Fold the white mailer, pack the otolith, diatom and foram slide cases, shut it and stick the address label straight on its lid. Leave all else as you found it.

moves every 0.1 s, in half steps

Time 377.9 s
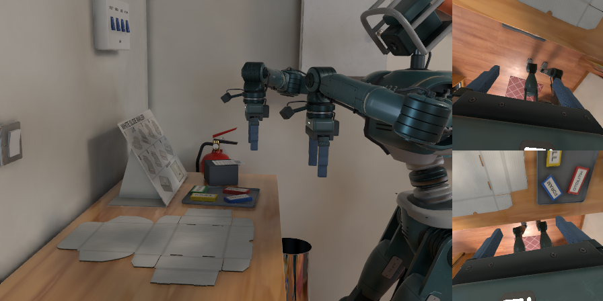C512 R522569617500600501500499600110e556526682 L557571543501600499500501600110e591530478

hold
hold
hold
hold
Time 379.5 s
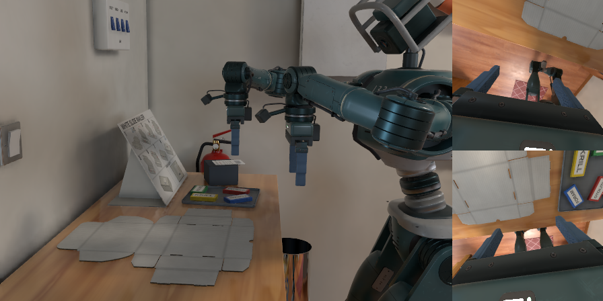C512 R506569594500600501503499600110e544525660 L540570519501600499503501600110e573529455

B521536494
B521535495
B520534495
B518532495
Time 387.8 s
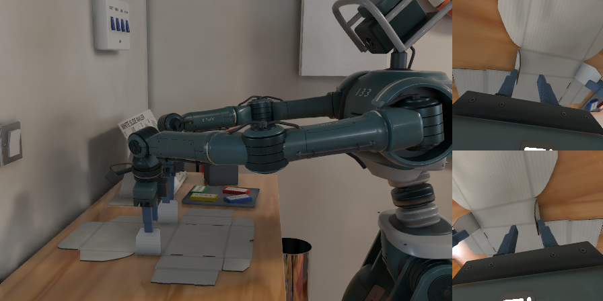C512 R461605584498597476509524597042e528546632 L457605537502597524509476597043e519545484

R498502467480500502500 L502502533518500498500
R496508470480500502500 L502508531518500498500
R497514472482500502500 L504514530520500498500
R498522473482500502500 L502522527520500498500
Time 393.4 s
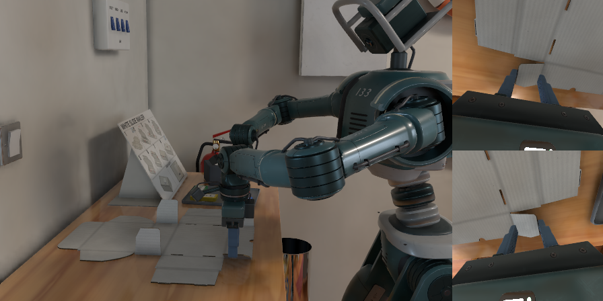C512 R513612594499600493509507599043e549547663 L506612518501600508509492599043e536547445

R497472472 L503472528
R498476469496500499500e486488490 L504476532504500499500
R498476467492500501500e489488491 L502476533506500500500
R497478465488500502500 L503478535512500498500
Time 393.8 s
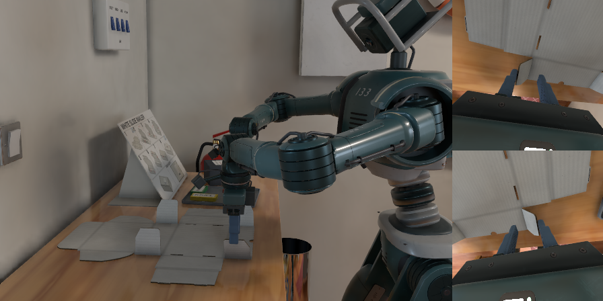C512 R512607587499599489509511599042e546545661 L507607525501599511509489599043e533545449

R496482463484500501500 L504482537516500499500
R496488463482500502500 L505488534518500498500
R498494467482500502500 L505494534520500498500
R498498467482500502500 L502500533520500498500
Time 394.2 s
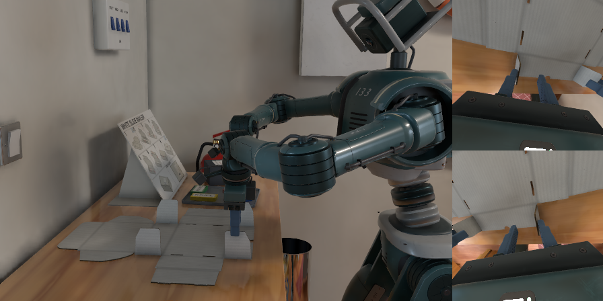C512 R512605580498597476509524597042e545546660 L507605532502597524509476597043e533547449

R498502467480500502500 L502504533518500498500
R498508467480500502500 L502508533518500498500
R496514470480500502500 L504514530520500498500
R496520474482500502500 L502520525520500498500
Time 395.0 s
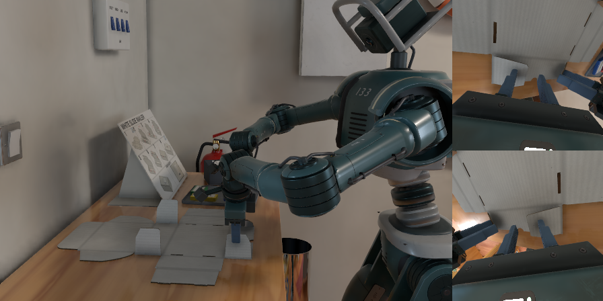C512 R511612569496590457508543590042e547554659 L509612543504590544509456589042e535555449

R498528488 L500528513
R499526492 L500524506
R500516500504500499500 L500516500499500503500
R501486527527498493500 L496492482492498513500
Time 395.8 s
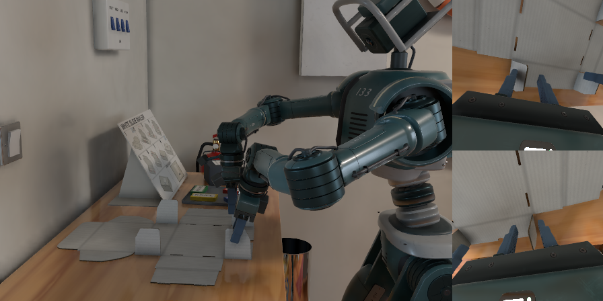C512 R505610584504600497509503600042e539547652 L507609533470593523513480597042e536551447

R395500541 L513510451468490550500
R379506523 L501528466476490542500
R376504513500500500488 L486534483483494531482
R379504510 L485524494490496516500
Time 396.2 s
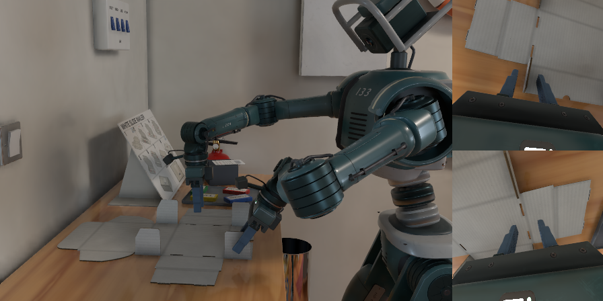C512 R483610588506600499509500600042e532546641 L508614527446584507510498599039e536556449

R387506508 L493508498
R409516505
R431524502501500502470 L500500500500502500476
R460520500 L500500500
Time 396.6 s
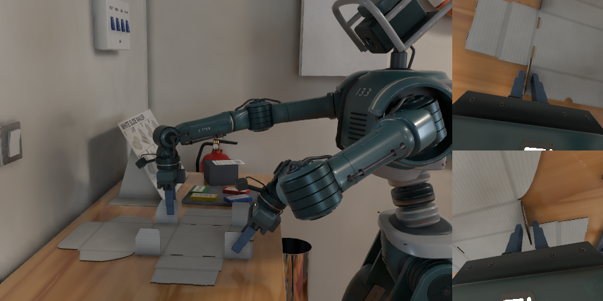C512 R462614590507600500509500600017e526547622 L507615527445583506510500600011e535557450

R485508499
hold
hold
hold
hold
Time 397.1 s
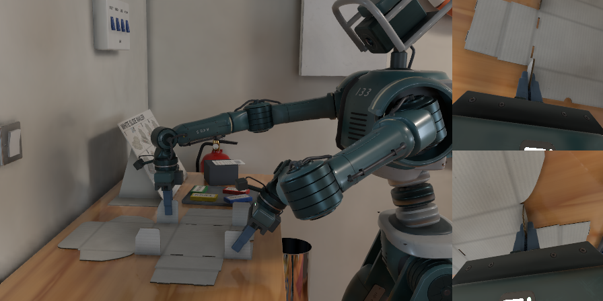C512 R462614590506600499509500600002e526547620 L507615527445583506510500599002e536556449

hold
R501500502502498512500 L497500499497498490500
R503498501503498522500 L496498499498498480500
R508498504503500535500 L492496501496500470500
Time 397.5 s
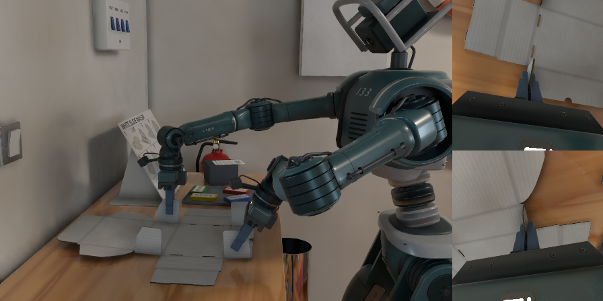C512 R462614589495600500509500600002e527547626 L506615527453588505510500600002e535555450

R509496503506500542500 L489494499496500461500
R511496503506500551500 L487494500493498454500
R514496504507500554500 L487494500494498449500
R516498503505498555500 L485496501493498446500
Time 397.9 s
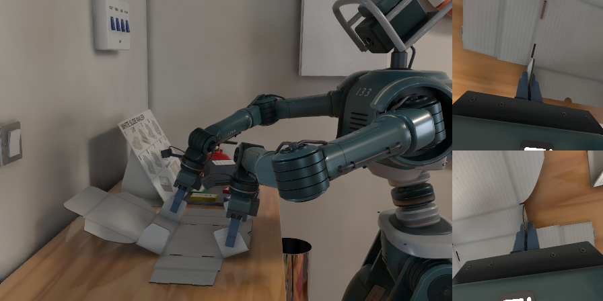C512 R465612589459591504510500600002e533545642 L503613527485599502510500599002e531550453

R516500503506498551500 L485496501494498443500
R511502503504500539500 L484498501494498443500
R507504502504500524528 L484500501493498446500
L484502501493500447500
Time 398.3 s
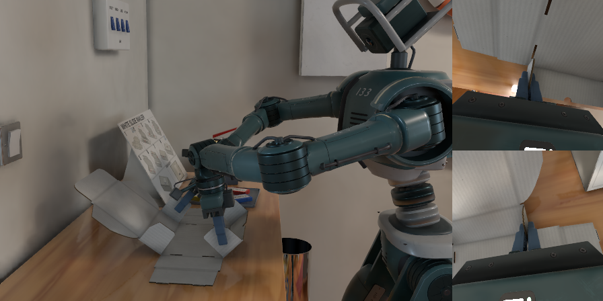C512 R468612589438578506509500600009e537547649 L500612527526596498510500600002e526550463

R502504499501500504500 L484504501494500449500
R503498497 L486504502493500454500
R510490499500498500513 L488506502494500462500
R527466498 L494504502497500478500
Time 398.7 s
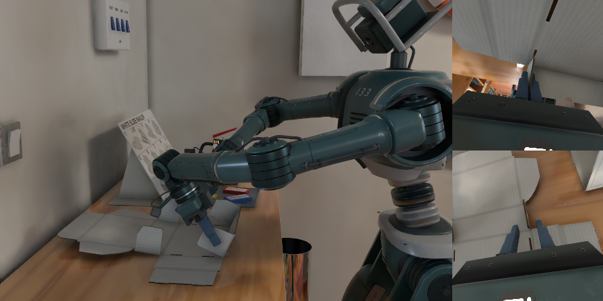C512 R469610589437578505509500600035e537547649 L497613528555583495510500600002e521552479

R547442495497504499500
R554434493491518497500
R553440487480534496500
R548452484471548495500e494486494
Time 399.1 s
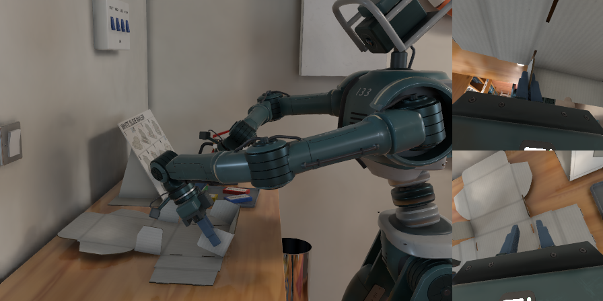C512 R480597587440579508526510596035e539543652 L497613528555583495510500600002e521552481

R546460481466556492500e492498490
R549472477464560493500e491510486
R556486477464560493500
R558500477464560493500
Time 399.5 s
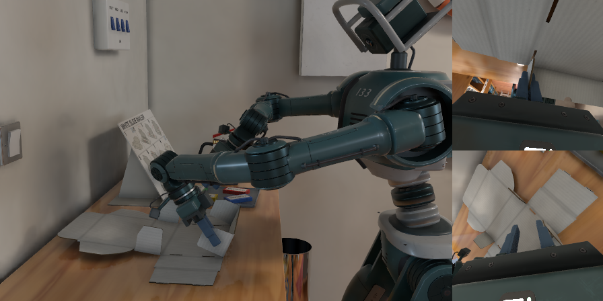C512 R491592582448585511564531571035e537544650 L497613528555583495510500600002e521553481

R558510479462560494500
R559518481462560494500
R559520481464560493500
R558522479464560493500
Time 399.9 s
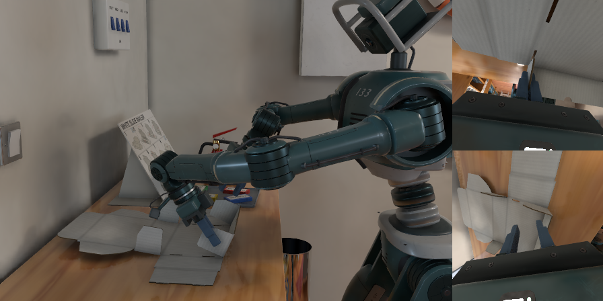C512 R504595578456590508588541526035e537552648 L497613528555583495510500600002e521553481

R552528479464556493500
R534548482473544494500
R513568489482530495500
R492570494491514499500
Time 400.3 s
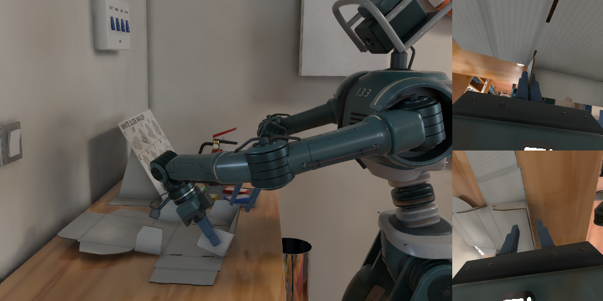C512 R510607575461592504592539492035e540562647 L497613528555583495510500600002e521553481

R481560500498504501464
R485534501500500500500
hold
hold
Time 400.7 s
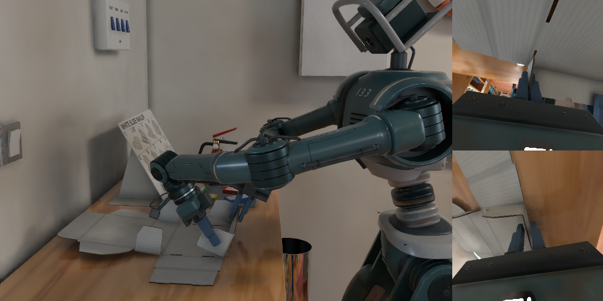C512 R508613575461592504592539492011e542565647 L497613528555583495510500600002e521553481

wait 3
R500500500
hold
hold
L500502500499500498524
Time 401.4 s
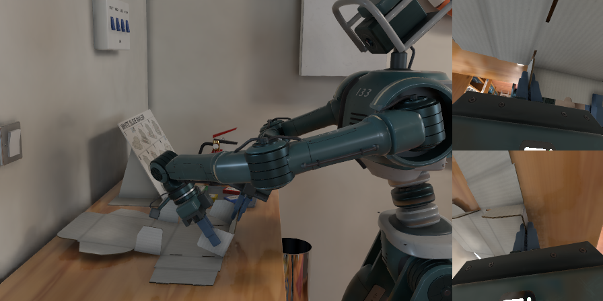C512 R508613575461592504592539492002e542565647 L497613528555583495510500600002e521553481

hold
hold
hold
hold
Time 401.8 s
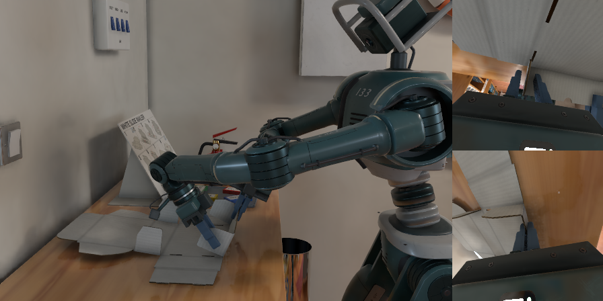C512 R508613575461592504591540492002e542565647 L497613528556583495510500600026e521553481

hold
hold
L497496499
L485480501501498502500
L468452504
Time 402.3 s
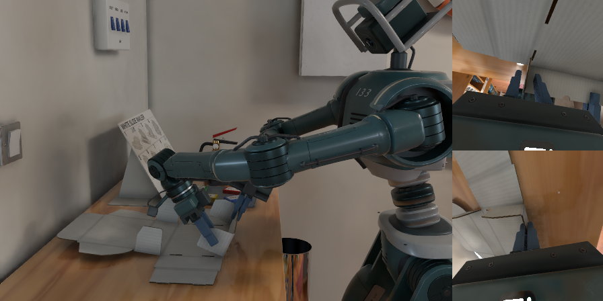C512 R508613575461592504591540492002e542565647 L496611528556583495509500600026e521552482

R498502501500500494500 L458440506496482506540e489454516
R496502499499500484500 L460446507487458513540
R492500501498500475500 L463456504483442518540
R490498501498500467500 L463460502483436520540
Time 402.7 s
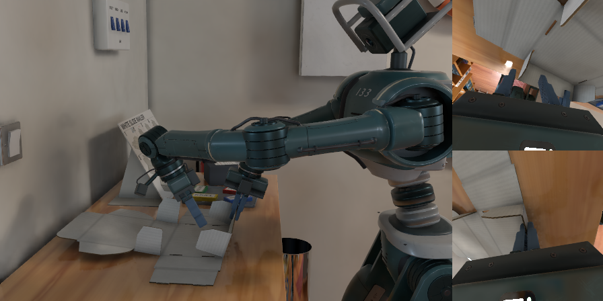C512 R507613575470595503595530491002e541564646 L487600529549587502483507598048e519544481

R490498501498500463500 L460462499483436520540
R489500499498500461500 L456468500482436521540
R492500501498500469500 L450478502482436521500
R496500501499500484500 L444488504482434521500
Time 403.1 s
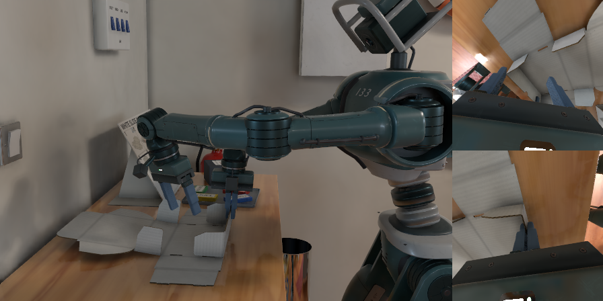C512 R505612575496600500600504491002e538563643 L476593529529595509433513573088e519538477

L442500504483434520500
L441506507483436520500
R500502500 L441510507482436521500
L442512504482436521500
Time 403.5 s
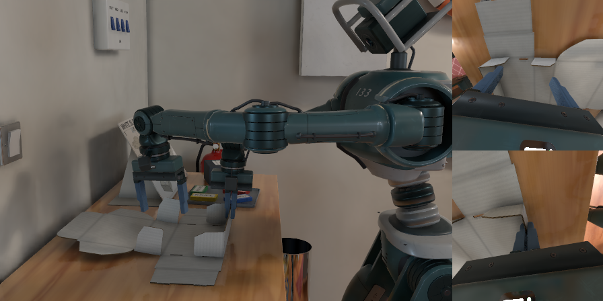C512 R505612575497600500600503491002e538562643 L464594530510599505406508532097e519536482

L447528505485446520500
L453554505490466514500
L467570502494482506500
L485570501
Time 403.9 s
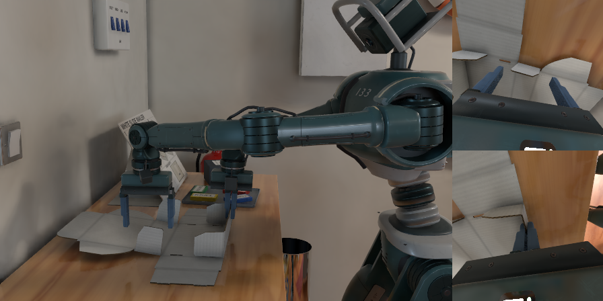C512 R505612575497600500600503491002e538562643 L455605531502600499400502509097e518539491

L506550498
L523520499
L530496496
L528484497
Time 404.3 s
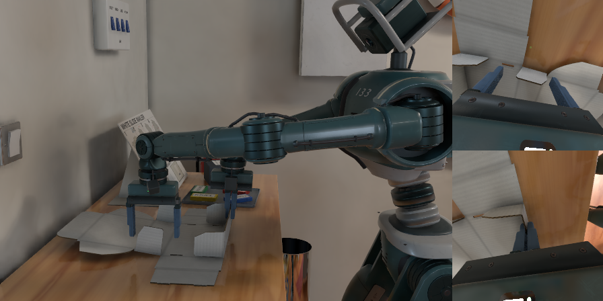C512 R505612575497600500600503491002e538562643 L460609530501600499400501509097e518542487

L528480497
L531480498
L532482496
L534488495
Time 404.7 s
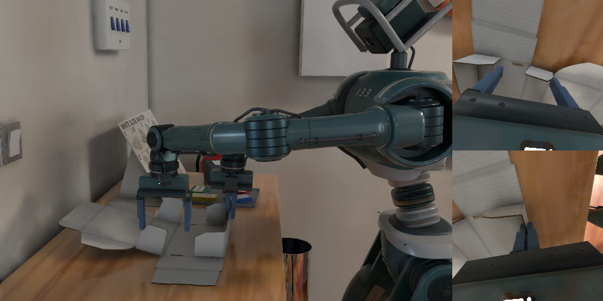C512 R505612575497600500600503491002e538562643 L466604530500600500400500509097e519539479

L537494496
L541498497
L543502496
L542508494
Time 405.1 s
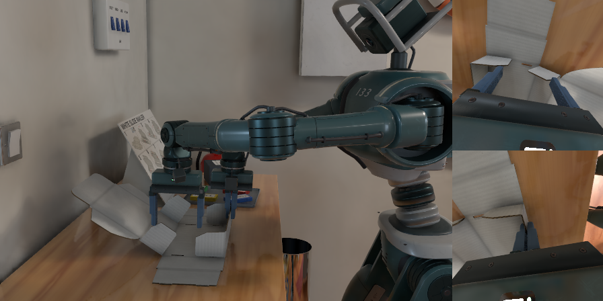C512 R505612575497600500600503492002e538562643 L474602529499600500400499509097e521537472

L542516494
L547522495
L540526495499500492479
L522528497
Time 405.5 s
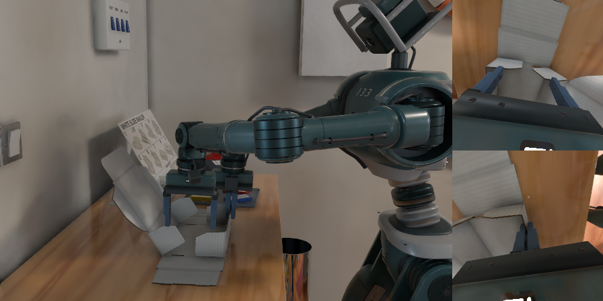C512 R505612575497600500600503491002e538562643 L481603529498600500400498509091e523537467

L508528498499500492468
L505526496
L505524496498500492479
hold
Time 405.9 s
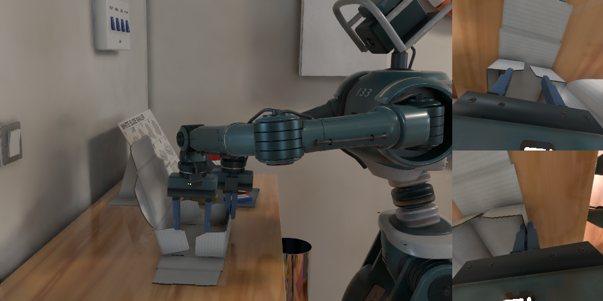C512 R505612575497600500600503491002e538562643 L482604529499600500400499509057e523538466

hold
L501514497500500494500
hold
L499516498
L499518498
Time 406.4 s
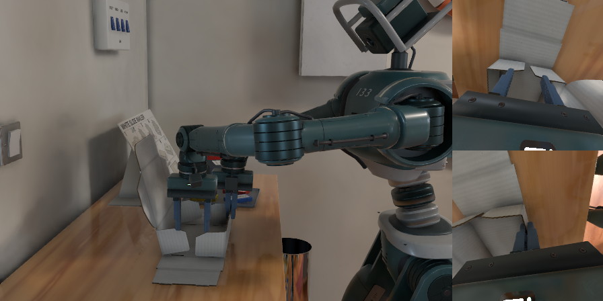C512 R505612575497600500600503491002e538562643 L482605529500600500400500510056e523538466

hold
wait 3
R496502499
R494504500
hold
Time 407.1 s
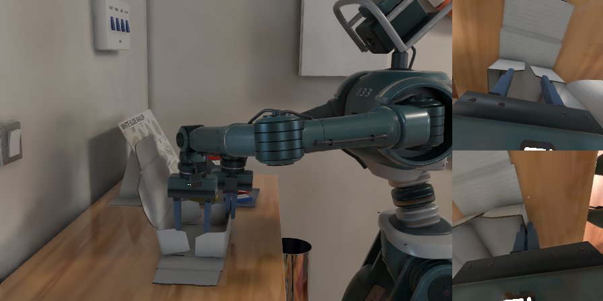C512 R505612575497600500600503491002e538562643 L482605529500600500400500509056e523538466

R496504499
hold
L499516498499500496493
L503518497
L506518498
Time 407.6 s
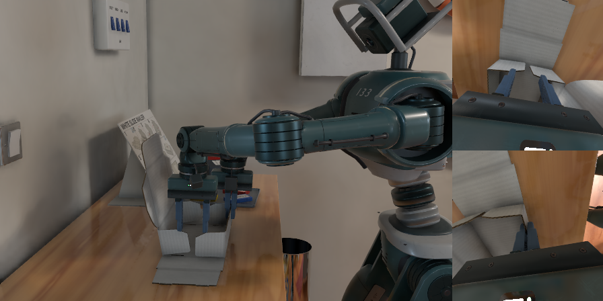C512 R505612575497600500600503491002e538562643 L482605529500600500400500509049e523538466

hold
L501514497
hold
hold
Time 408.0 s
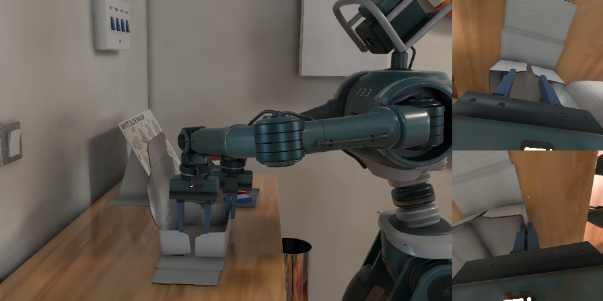C512 R505612575497600500600503491002e538562643 L483606528500600500400500509049e523539466

L501514497499500496494
L506516498
hold
L501514497
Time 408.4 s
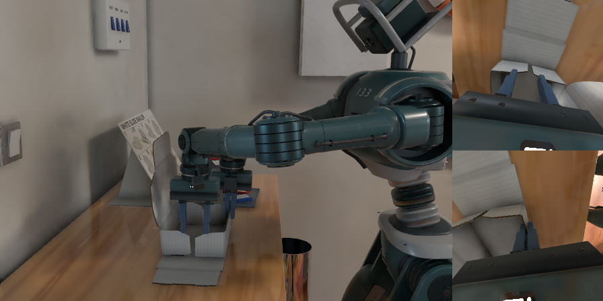C512 R505612575498600500600502491002e538562643 L483606528501600500400501509043e523539466

hold
hold
L501516497499500492497
L504516499498500486500
L501516497499500490500
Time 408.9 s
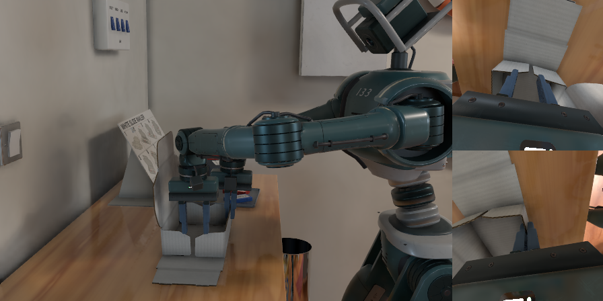C512 R505612575498600500600502491002e538562642 L484606528505600499401505509040e523539467

hold
hold
R498502501500500500500
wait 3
R497502499500500500527
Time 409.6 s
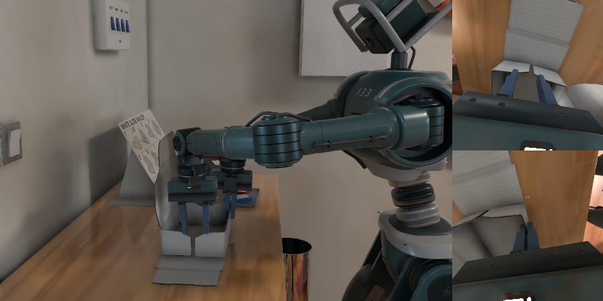C512 R505612575497600500600503492002e538562643 L484606528507600500401507509039e522539467

hold
hold
R500500500
R500500500
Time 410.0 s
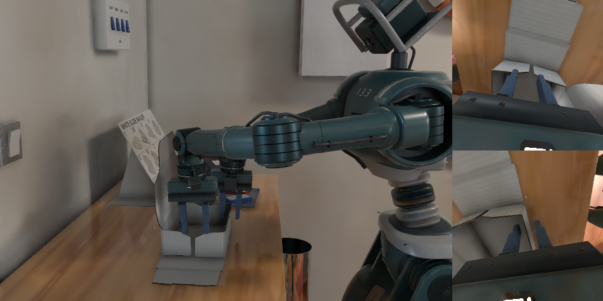C512 R505612575497600500600503492029e538562642 L484606528507600500401507509039e522539467

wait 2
R497500499
R497496499502500499510
R496468501
R495434504
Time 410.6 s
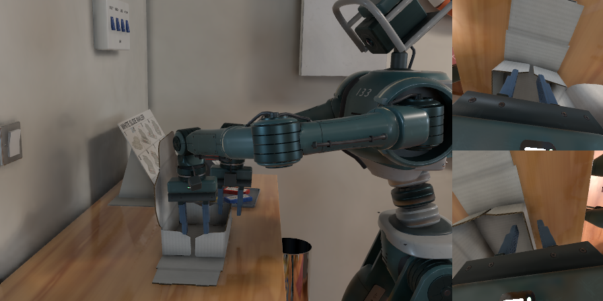C512 R504607575497600500600503492039e537561642 L484606528507600500401507509039e522539467

R489434510504480505500
R480456517511452509500
R473476521516438510500
R466488524516434510500
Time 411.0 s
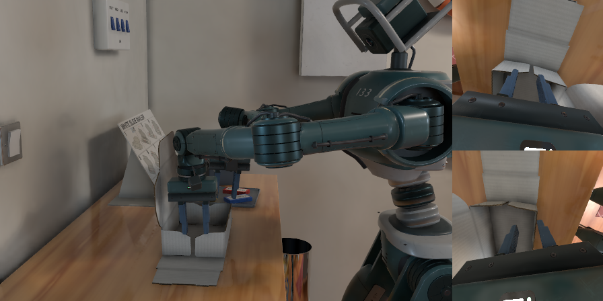C512 R501599578491599505598507520039e535554643 L484606528507600500401507509039e522539467

R464496526514434510500
R464496526514434512500
R464496525514434512500
R466498524516434510500
